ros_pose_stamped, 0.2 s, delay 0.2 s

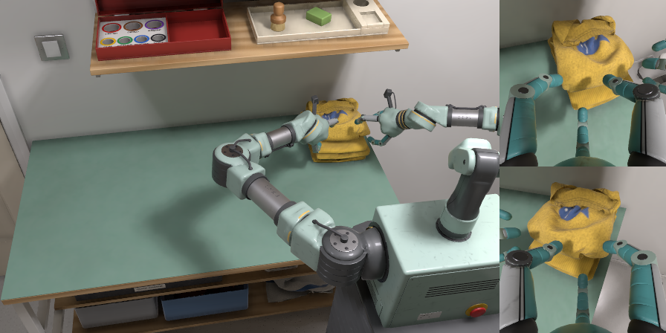R 670 -78 912, 65 39 -65, 1 -86 -51, 69, tips 0 -43 147, 37 21 147, -37 21 146. L 666 89 912, 65 -40 -65, -1 -86 51, 69, tips 0 43 147, 37 -21 147, -37 -22 146. Base. Camera -551 503 1993, 70 -11 -70, -14 -99 1
right_pose: {position: {x: 0.6700, y: -0.0776, z: 0.9124}, orientation: {x: -0.904, y: 0.086, z: -0.337, w: 0.250}}
right_gripper: {position: 0.0695}
right_thumb: {thumb_x: 0.0000, thumb_y: -0.0429, thumb_z: 0.1467}
right_index: {index_x: 0.0371, index_y: 0.0213, index_z: 0.1465}
right_middle: {middle_x: -0.0368, middle_y: 0.0214, middle_z: 0.1463}
left_pose: {position: {x: 0.6664, y: 0.0885, z: 0.9122}, orientation: {x: 0.904, y: 0.089, z: 0.333, w: 0.252}}
left_gripper: {position: 0.0695}
left_thumb: {thumb_x: 0.0000, thumb_y: 0.0427, thumb_z: 0.1466}
left_index: {index_x: 0.0369, index_y: -0.0213, index_z: 0.1467}
left_middle: {middle_x: -0.0372, middle_y: -0.0216, middle_z: 0.1464}
base: {forward: 0.0000, left: 0.0000, turn_left: 0.000}

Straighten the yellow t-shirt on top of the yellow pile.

right_pose: {position: {x: 0.6683, y: -0.0588, z: 0.9021}, orientation: {x: -0.907, y: 0.064, z: -0.346, w: 0.234}}
right_gripper: {position: 0.0694}
right_thumb: {thumb_x: 0.0000, thumb_y: -0.0430, thumb_z: 0.1466}
right_index: {index_x: 0.0368, index_y: 0.0217, index_z: 0.1465}
right_middle: {middle_x: -0.0369, middle_y: 0.0216, middle_z: 0.1463}
left_pose: {position: {x: 0.6645, y: 0.0689, z: 0.9015}, orientation: {x: 0.908, y: 0.065, z: 0.344, w: 0.229}}
left_gripper: {position: 0.0697}
left_thumb: {thumb_x: 0.0000, thumb_y: 0.0435, thumb_z: 0.1465}
left_index: {index_x: 0.0369, index_y: -0.0214, index_z: 0.1467}
left_middle: {middle_x: -0.0377, middle_y: -0.0215, middle_z: 0.1464}
